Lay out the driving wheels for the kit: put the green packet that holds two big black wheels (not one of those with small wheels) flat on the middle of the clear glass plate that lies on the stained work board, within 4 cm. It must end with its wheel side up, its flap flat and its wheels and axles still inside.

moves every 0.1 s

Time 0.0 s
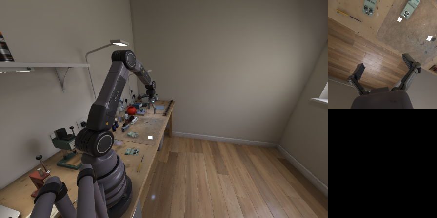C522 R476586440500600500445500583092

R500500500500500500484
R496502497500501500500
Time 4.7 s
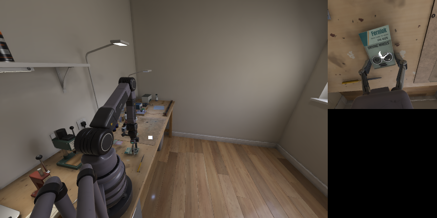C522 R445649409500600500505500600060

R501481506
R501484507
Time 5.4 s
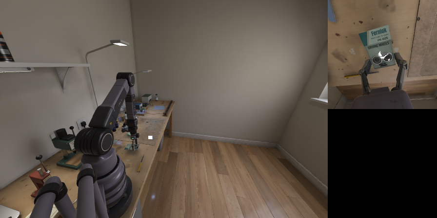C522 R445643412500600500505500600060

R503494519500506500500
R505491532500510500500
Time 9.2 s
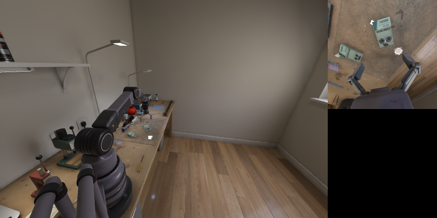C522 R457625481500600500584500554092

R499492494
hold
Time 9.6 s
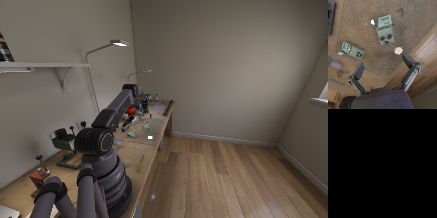C522 R457623479500600500584500554092

hold
hold
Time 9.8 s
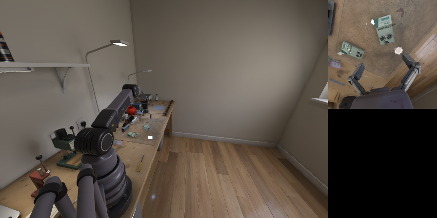C522 R457623479500600500584500554092

hold
hold
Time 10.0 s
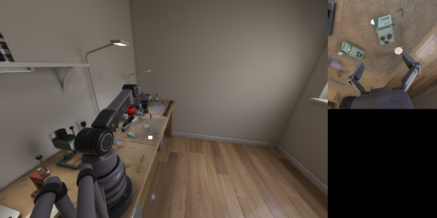C522 R457623479500600500584500554092

hold
hold
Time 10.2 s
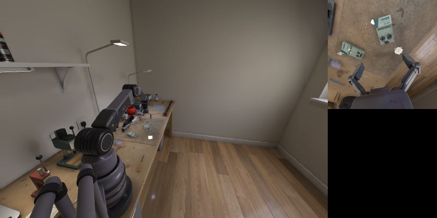C522 R457623479500600500584500554092

done
